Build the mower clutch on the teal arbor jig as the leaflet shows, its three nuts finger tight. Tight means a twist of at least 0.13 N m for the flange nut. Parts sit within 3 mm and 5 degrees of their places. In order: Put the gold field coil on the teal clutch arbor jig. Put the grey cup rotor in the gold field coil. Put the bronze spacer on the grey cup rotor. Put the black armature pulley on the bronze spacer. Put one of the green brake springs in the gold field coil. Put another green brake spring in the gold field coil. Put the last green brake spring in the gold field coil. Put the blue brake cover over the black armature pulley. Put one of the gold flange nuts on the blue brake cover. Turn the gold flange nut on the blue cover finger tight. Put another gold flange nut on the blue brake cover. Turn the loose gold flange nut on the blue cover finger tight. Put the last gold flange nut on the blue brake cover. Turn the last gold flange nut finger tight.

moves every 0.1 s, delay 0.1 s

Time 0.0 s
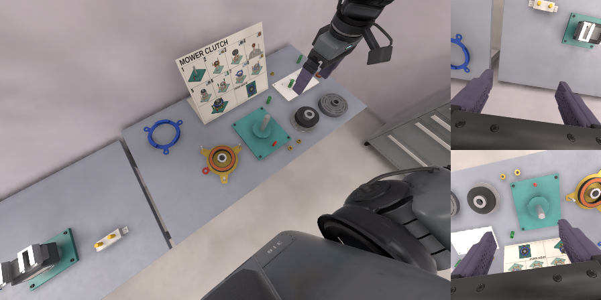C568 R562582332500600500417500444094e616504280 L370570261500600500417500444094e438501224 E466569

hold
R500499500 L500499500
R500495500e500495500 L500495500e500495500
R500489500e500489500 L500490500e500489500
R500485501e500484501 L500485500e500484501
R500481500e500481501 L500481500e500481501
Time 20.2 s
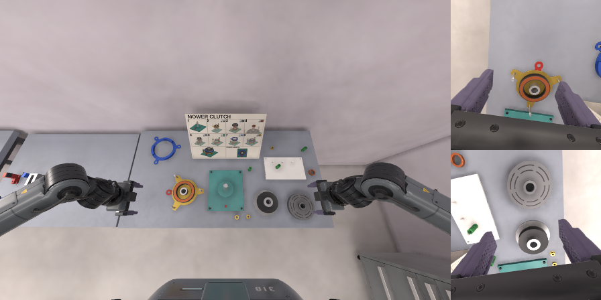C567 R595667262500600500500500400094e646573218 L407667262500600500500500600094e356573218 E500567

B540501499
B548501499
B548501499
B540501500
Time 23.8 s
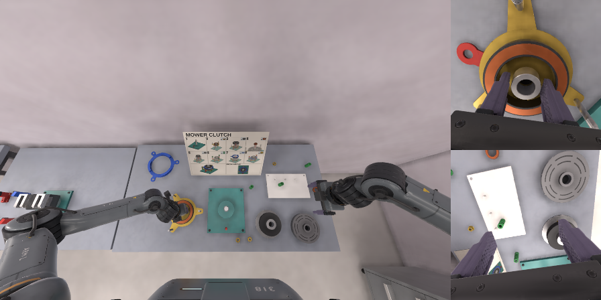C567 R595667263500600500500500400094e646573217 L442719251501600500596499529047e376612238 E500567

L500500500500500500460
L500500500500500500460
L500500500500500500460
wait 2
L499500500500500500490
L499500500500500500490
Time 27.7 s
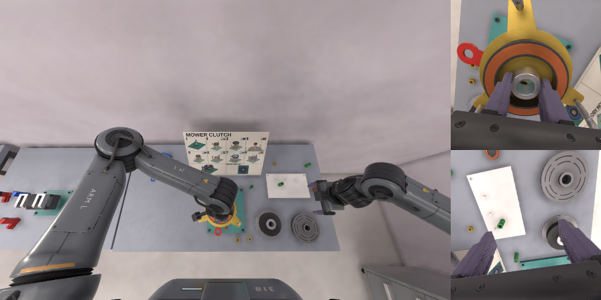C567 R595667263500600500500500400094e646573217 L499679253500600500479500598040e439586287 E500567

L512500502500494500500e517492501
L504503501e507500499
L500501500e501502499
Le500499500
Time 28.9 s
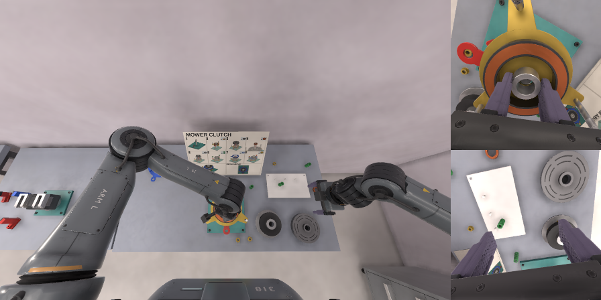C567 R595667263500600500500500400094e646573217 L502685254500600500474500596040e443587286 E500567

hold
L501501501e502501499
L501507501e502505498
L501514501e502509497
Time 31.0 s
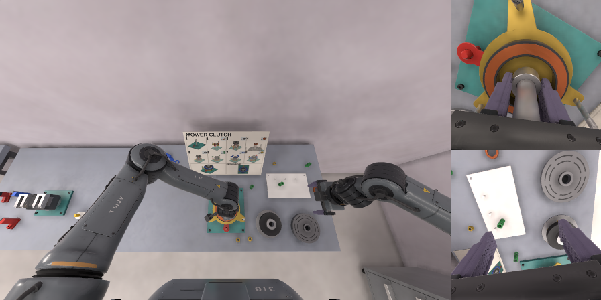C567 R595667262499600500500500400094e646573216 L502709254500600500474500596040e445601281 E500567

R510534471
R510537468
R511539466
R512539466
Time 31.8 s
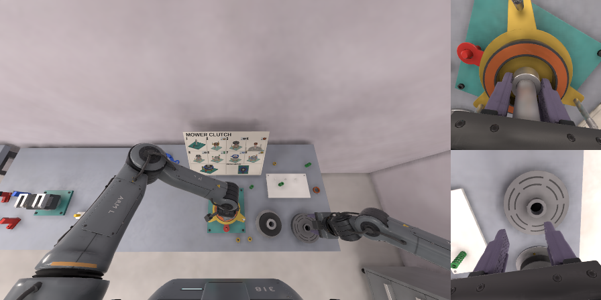C567 R603698236500600500500500400054e647572208 L502709254500600500474500596040e445601281 E500567

R503515492
hold
R500500501500500499500
R500499501
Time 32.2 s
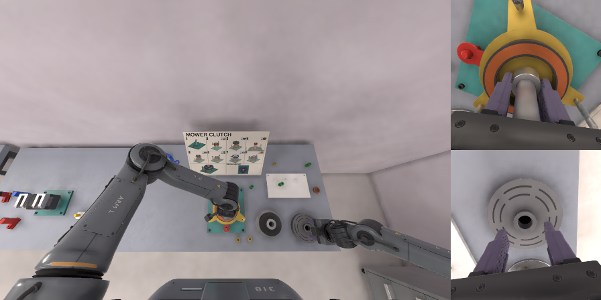C567 R605706231500600500500500400054e647575209 L502709254500600500474500596040e445601281 E500567

hold
hold
hold
R502514501500507501500
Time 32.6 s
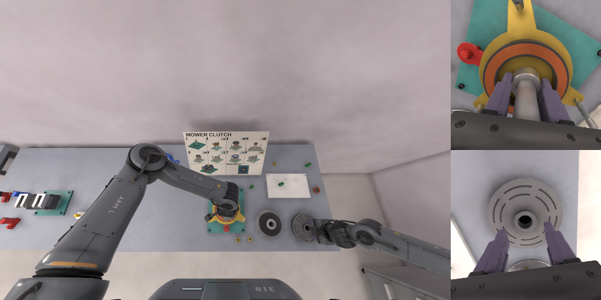C567 R605705231500600500500500400054e647576209 L502709254500600500474500596040e445601281 E500567

R504527501500512501500
R502527501500509500500
R501519501
R501509501
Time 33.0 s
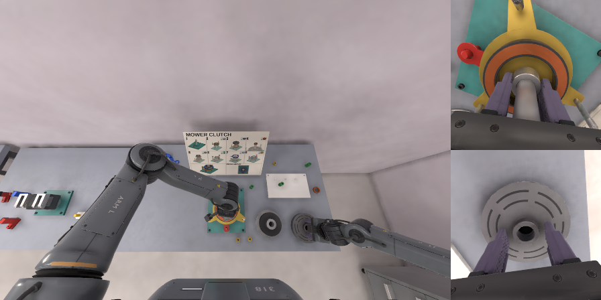C567 R606716231500600500487500401054e645583212 L502709254500600500474500596040e445601281 E500567

hold
hold
R500500501501500500460
R500500501501500500460
R501500500500500500460
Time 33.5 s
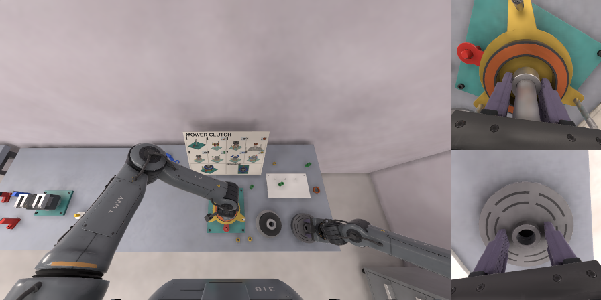C567 R606717231500600500488500401054e645584212 L502709254500600500474500596040e445601281 E500567

hold
R500499501500500500460
R500499501500500500490
R500499501500500500490
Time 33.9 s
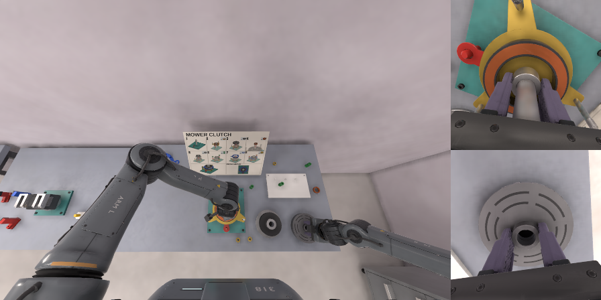C567 R606717231500600500488500401038e645583212 L502709254500600500474500596040e445601281 E500567

R500499501500500500490
R500498501
R500497501
R500495501
R500493501
R501491501
R502490501
R501489501
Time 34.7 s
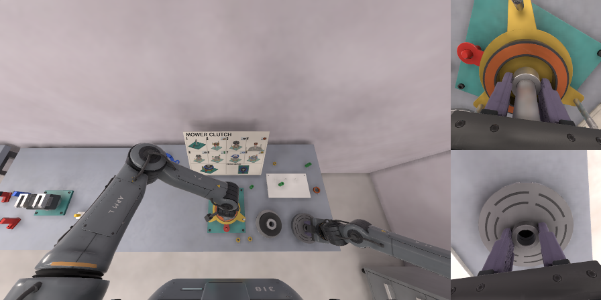C567 R606716231500600500488500401038e645583212 L502709254500600500474500596040e445601281 E500567

R501484502
R501485502
L501495501
hold
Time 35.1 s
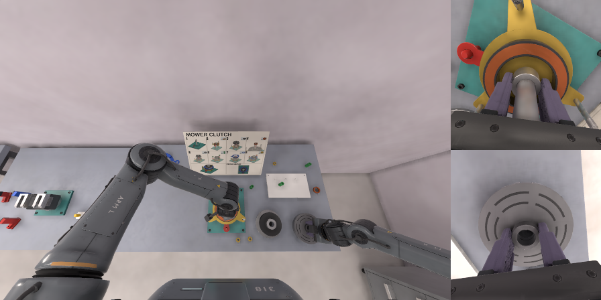C567 R606711231500600500488500401038e646579210 L502709254500600500474500596040e445601281 E500567

hold
hold
hold
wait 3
R493488503 L501500501500500500510
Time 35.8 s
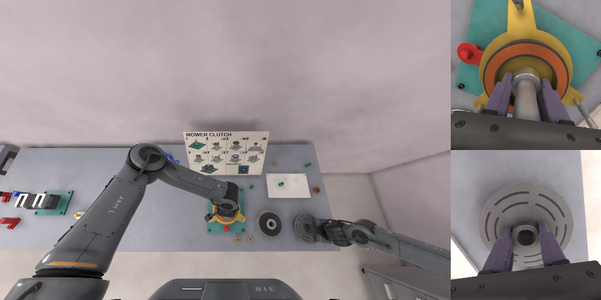C567 R606711231500600500488500401038e646579210 L502709254500600500474500596040e445601281 E500567

R483480505 L501500501500500500507
R472473508
R465470509
R457470510
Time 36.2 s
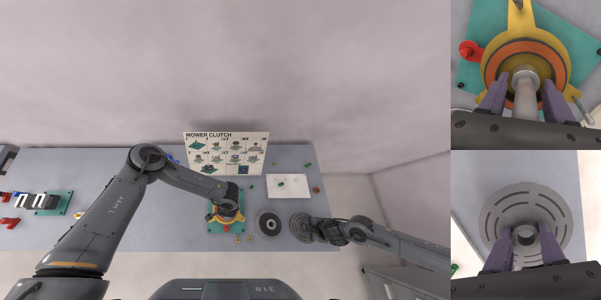C567 R594702234500600500487500401038e646579212 L503709254500600500474500596047e445601281 E500567

R453472511e494516523 L498498500500500500508
R451475512 L494486500
R449479512 L488474501500504500500e490479509
R448480512 L476473501500519502500
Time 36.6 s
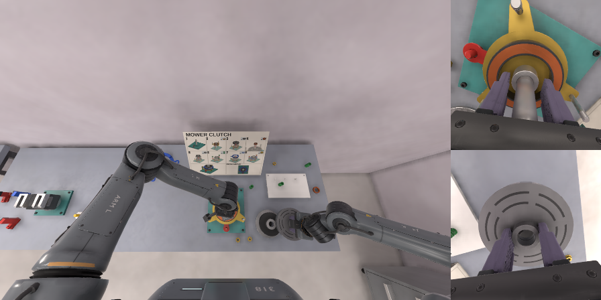C567 R573693239500600500487500401038e641590225 L500703254500600500476500597055e442597283 E500567

R448480512 L466477501500535505500
R448480512e456526564 L461482501500542505500
R448480511e446510574 L461487501501543505500
R449479513e439496575 L461491501502543505500e480489502
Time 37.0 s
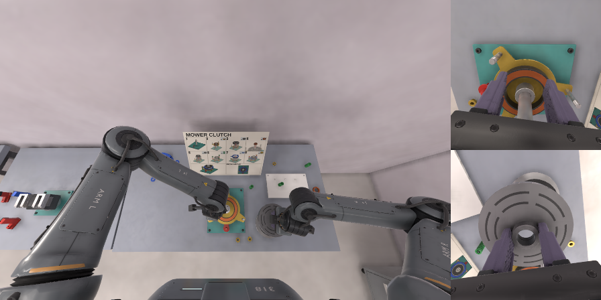C567 R551686243500600500487500401038e622602252 L483695254494600503534499594055e437584287 E500567

R450480512e434485569 L462493501503543505500e467503497
R449481511e430475561 L461493501503544504500e462502493
R448482511e429467551 L462493502504544504500e457501492
R449485512e431464539 L464494503505542503500e449503486
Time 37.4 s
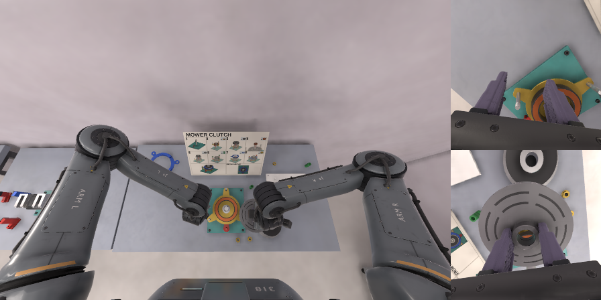C567 R529679248500600500487500401038e592593279 L466692255493599513585499553055e420585285 E500567

R450488511e435464528 L466494501504541502500e446495483
R458492509e446469518 L470495501504536501500e450485482
R468494508e460477510 L476495502504530500500e453482480
R475496507e472488504 L479496501503528500500
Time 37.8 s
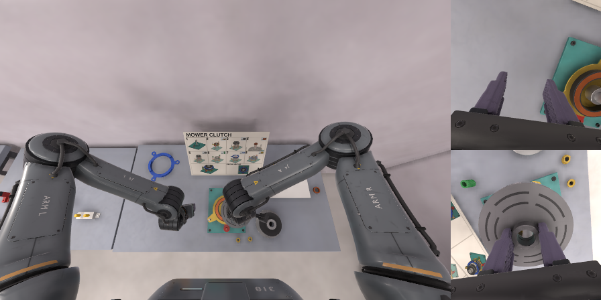C567 R510677252500600500488500401038e569581287 L453689256500598521600500501055e398580277 E500567

R481499505e480498500 L479496500503527500500
R486503503e488503500 L480496500503525499500e446487457
R492506502e492505499 L482496500503524498500e443494443
R493506502e493505499 L482496500502524499500e447498437
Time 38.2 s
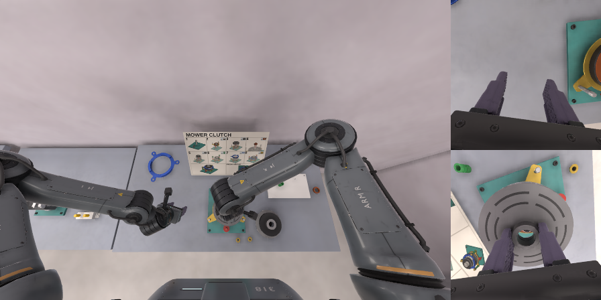C567 R504680254500600500488500401038e562582287 L444688256509597523593500463055e375575259 E500567

R496505502e495503499 L479496501503526498500e453498427
R499504501e498503499 L478496501503529497500e461497424
R500504500e499503499 L476495499503532497500e471497425
Re499501500 L471494499503537497500e481495428
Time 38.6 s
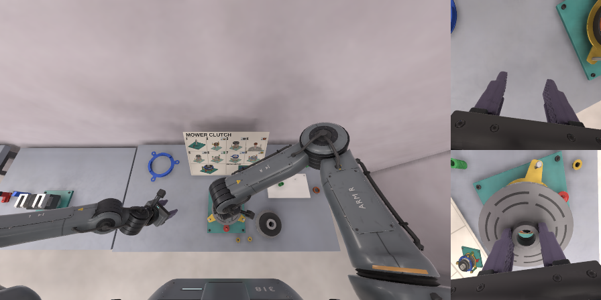C567 R503683254500600500488500401038e561585287 L435686256522595520569499428055e358574228 E500567

R500497501 L468496499503538497500e488494441
L471503499502527497500
L480510499501514498500
L491508500501506500500
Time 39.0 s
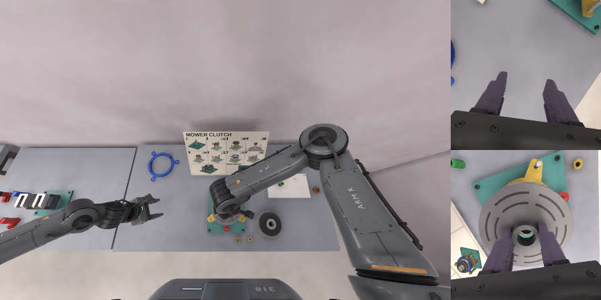C567 R503684254500600500488500401038e561585287 L423686255533594512535500406055e355572211 E500567

L497503500
L500500501500500500500
hold
hold
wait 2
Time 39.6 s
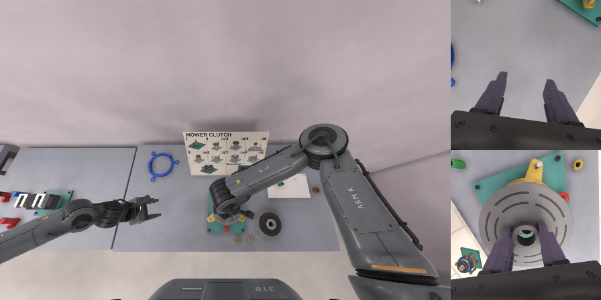C567 R503684254500600500488500401038e561585287 L422687255533594512533500406055e355572211 E500567

R499496500
hold
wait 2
R499499500
R499503500
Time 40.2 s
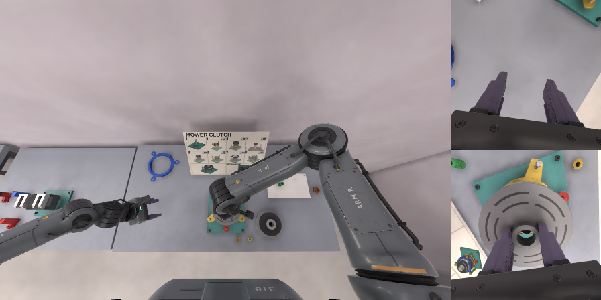C567 R502684254500600500488500401038e561585287 L422687255533594512533500406055e355572211 E500567

R499505500
R500503501
R500500501
hold
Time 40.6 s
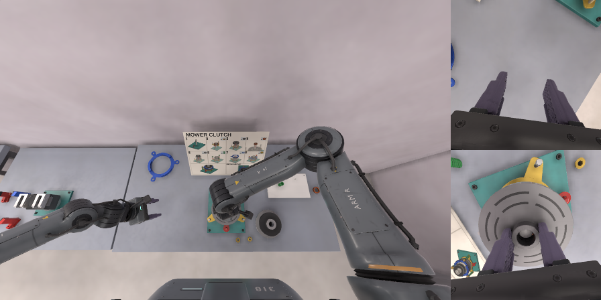C567 R502687254500600500488500401038e561587286 L422687255533594512533500406055e355572211 E500567

hold
hold
R500500500
R500506500
R500512500e498506498
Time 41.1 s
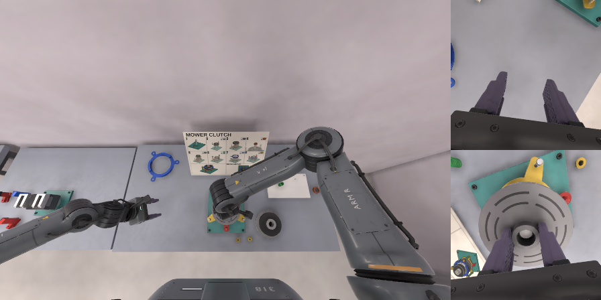C567 R502688254500600500488500401038e561588286 L422687255533594512533500406055e355572211 E500567

R500516501e497508497
R500518501e497512495
R500519500e498513495
R500516500e498510496
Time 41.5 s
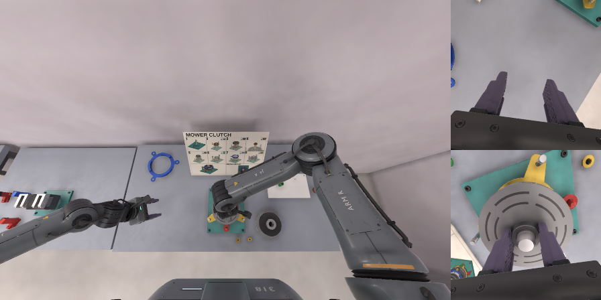C567 R502698254500600500488500401038e560595284 L422687255533594512533500406055e355572212 E500567

R500512501500500500500e498507497
R500507501e498504498
R500504501e499502499
R500500500e499501499
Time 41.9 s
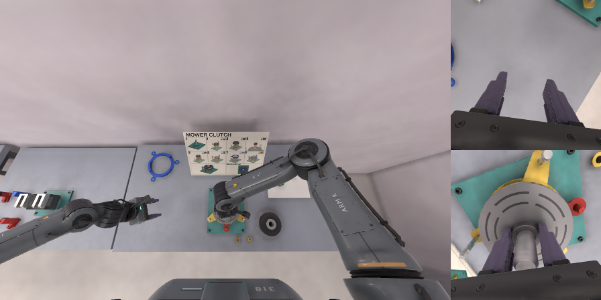C567 R502705254500600500488500401038e559598283 L422687255533594512533500406055e355572212 E500567

Re499500500
hold
hold
R500501500500500500510
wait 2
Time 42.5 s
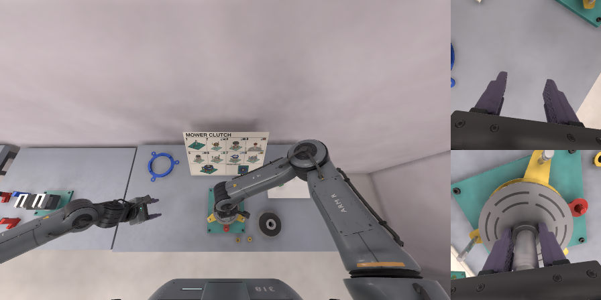C567 R502705254500600500488500401038e559598282 L422688255533594512533500406055e355572212 E500567

hold
hold
R501500500
R503493499500500500505
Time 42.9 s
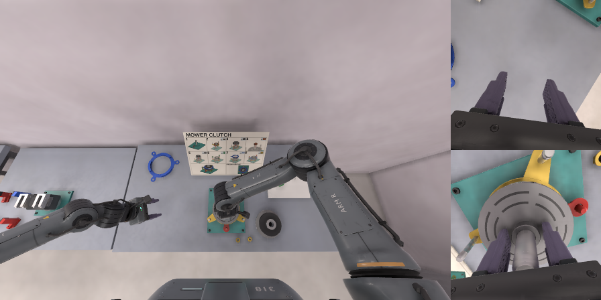C567 R502706254500600500488500401048e559598282 L422688255533594512533500406055e355572212 E500567

R507480498
R518475495e515483507
R533480490e526484505
R545488487e538489501
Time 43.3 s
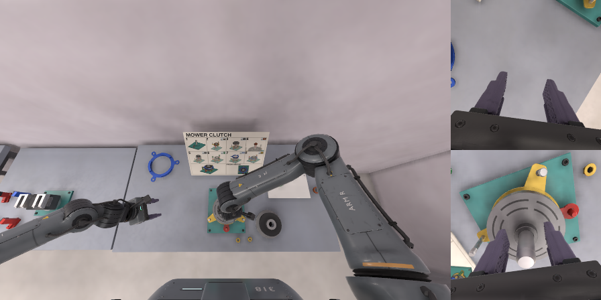C567 R508697252500600501488500401053e563594284 L422687255533594512533500406055e355572211 E500567

R550494487e545492497
R553499489e556500489
R554502492e567506479
R555504494e574509467
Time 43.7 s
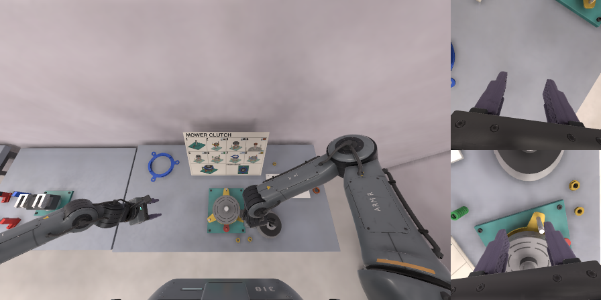C567 R533696247500600500488500401053e591592280 L422687255533594512533500406055e355572211 E500567

R554505498e576507456
R554507501e570498451
R555508503e562491447
R554507506e553486447
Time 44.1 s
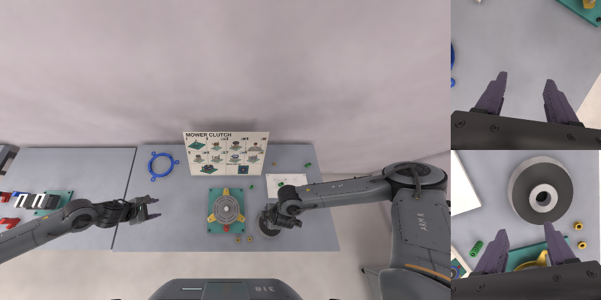C567 R554698246500600500488500401053e616592265 L422687255533594512533500406055e355572211 E500567

R553507509e544485447
R553507512e536484450
R553506514e525484458
R551506518
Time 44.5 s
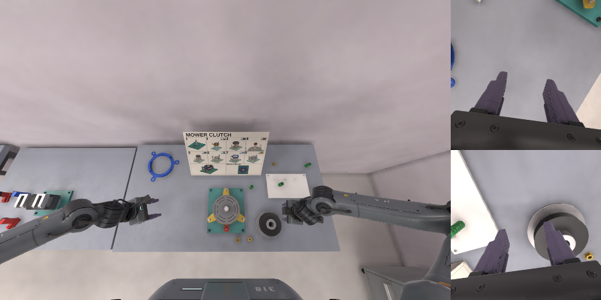C567 R581701252500600500488500401053e638584237 L422687255533594512533500406055e355572211 E500567

R550506520500500500500
R550506521
R549506523
R548506525
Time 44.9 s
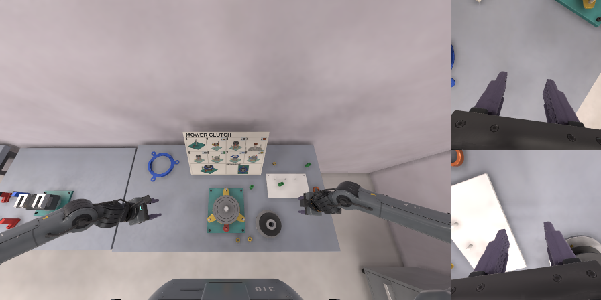C567 R600704260500600500488500401053e642580230 L422687255533594512533500406055e355572211 E500567

R547506527
R545506529
R544506530e496501512
R538509527e494503516
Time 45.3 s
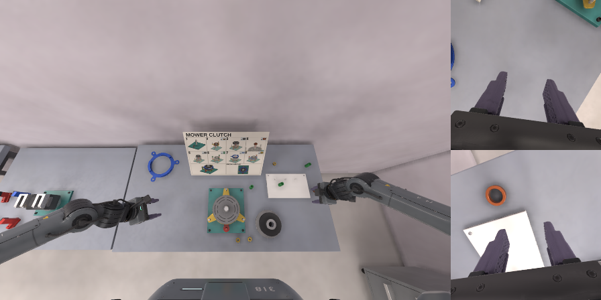C567 R623707273500600500488500401053e642579230 L422687255533594512533500406055e355572211 E500567

R529513522
R516513512
R506507504
hold
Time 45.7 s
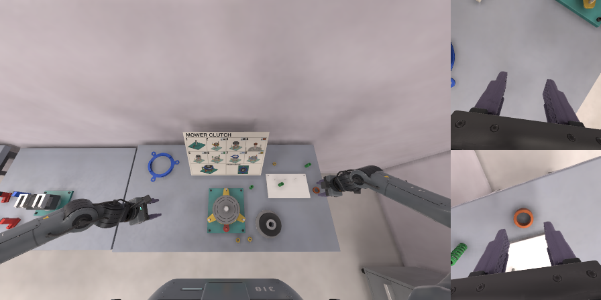C567 R632712279500600500488500401053e640582235 L422687255533594512533500406055e355572212 E500567

hold
hold
R502515501
R505528501
R502527500
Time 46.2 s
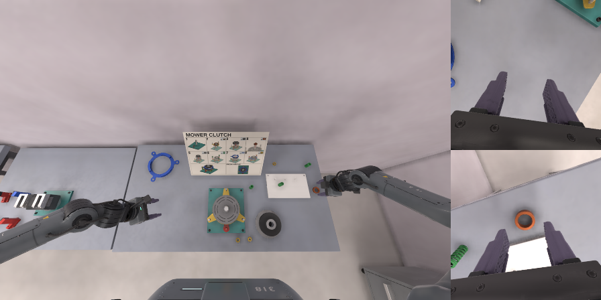C567 R632714280500600500488500401053e639584237 L422688255533594512533500406055e355572212 E500567

R501518500
R501509500
hold
hold
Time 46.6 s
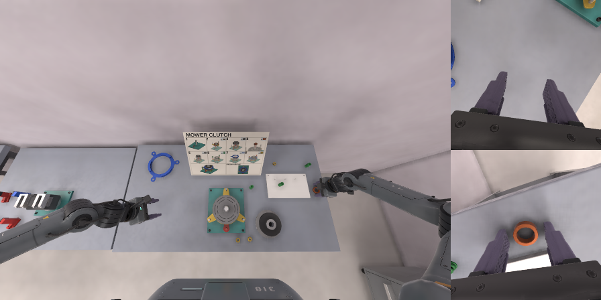C567 R633723280500600500488500401053e636589240 L422687255533594512533500406055e355572212 E500567

R500500500500500500460
R500500500500500500460
R500500500500500500460
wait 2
R500500500500500500460
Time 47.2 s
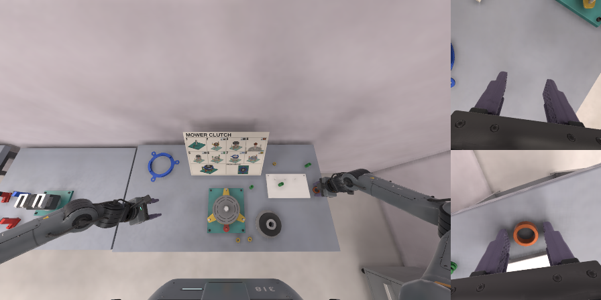C567 R633723280500600500488500401044e636589240 L422687255533594512533500406055e355572212 E500567

R500500500500500500490
R500500500500500500490
R500500500500500500490
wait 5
R493487499
R485474497
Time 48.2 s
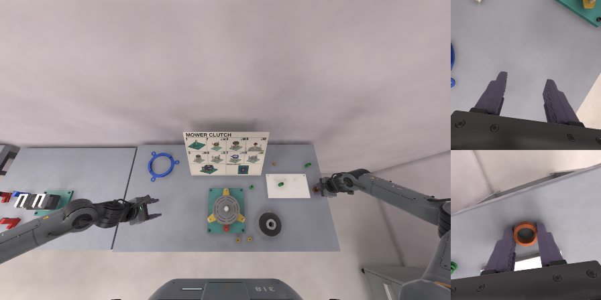C567 R633723280500600500488500401034e636589240 L422687255533594512533500406055e355572212 E500567

R479471496
R473475495
R464481493e503490498
R457486491
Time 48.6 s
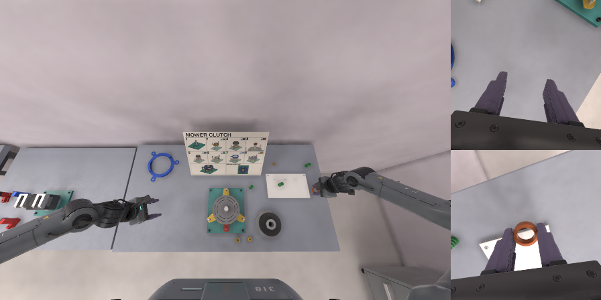C567 R622710278500600500488500401034e640581235 L422687255533594512533500406055e355572212 E500567

R452488491
R449488490
R449488490
R449488490e491503518
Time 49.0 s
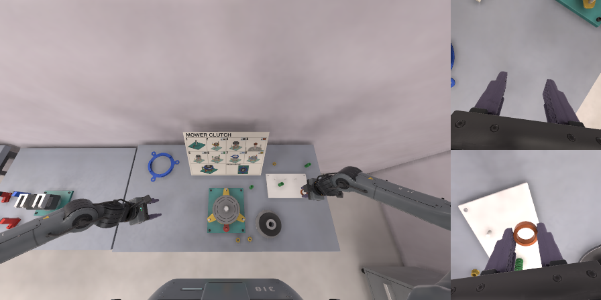C567 R603706274500600500488500401034e639582237 L422688255533594512533500406055e355572212 E500567

R450488490
R450487490
R449487489
R449488490
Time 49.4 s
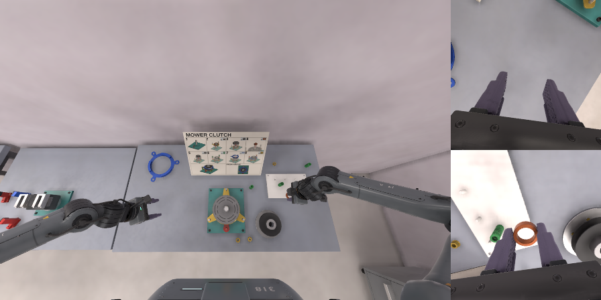C567 R578699269500600500488500401034e632585248 L422687255533594512533500406055e355572212 E500567

R450488490e473509533
R450488490e468508536
R450487490
R449487490
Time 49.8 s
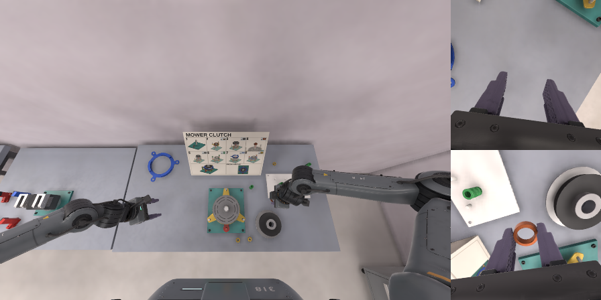C567 R556694264500600500488500401034e619589263 L422687255533594512533500406055e355572211 E500567

R449488490
R449488490e448507532
R449487490e441496534
R449487490e435487533
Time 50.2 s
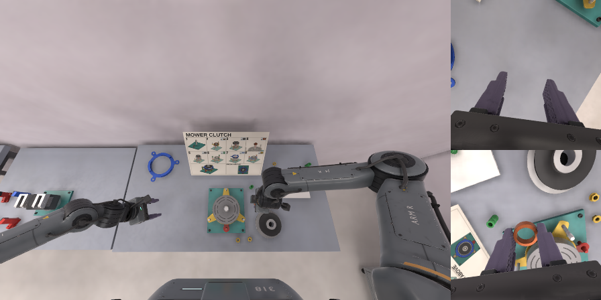C567 R533688260500600500488500401034e596592277 L422687255533594512533500406055e355572212 E500567

R450489490e434484527
R451490490e434483519
R455494490e441490510
R461499492
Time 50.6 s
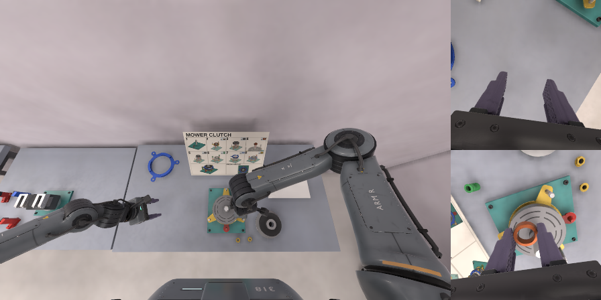C567 R514684256500600500488500401034e574586286 L422687255533594512533500406055e355572212 E500567

R475505495
R489508498
R498506500
R500502500
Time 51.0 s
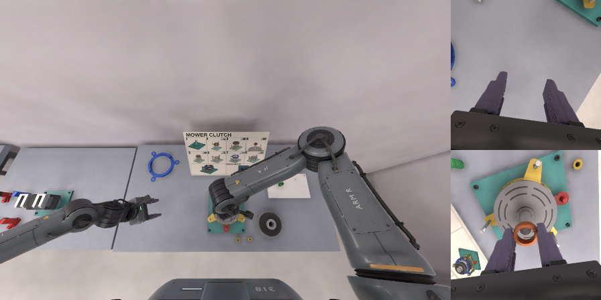C567 R502686254500600500488500401034e561588286 L422687255533594512533500406055e355572212 E500567

hold
hold
R500504500
R500509501
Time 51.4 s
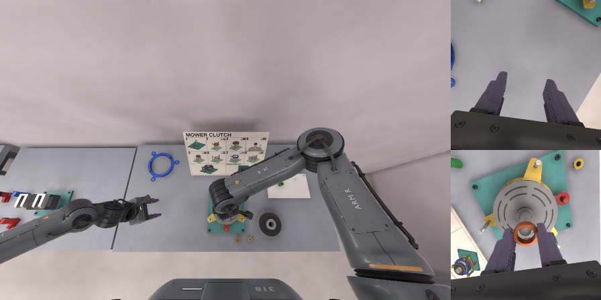C567 R502687254500600500488500401034e561589286 L422687255533594512533500406055e355572211 E500567

R500513500
R501516500
R501522500
R500526500
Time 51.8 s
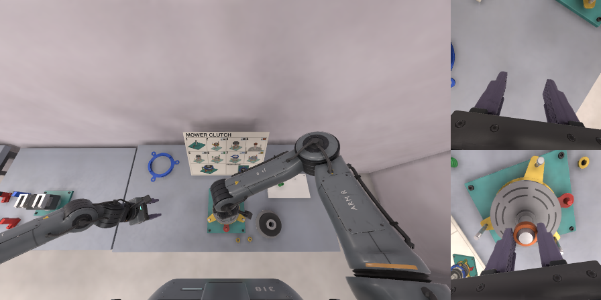C567 R502693254500600500488500401034e561592285 L422687255533594512533500406055e355572211 E500567

R501522500
R501515500
R501507500
R501502500
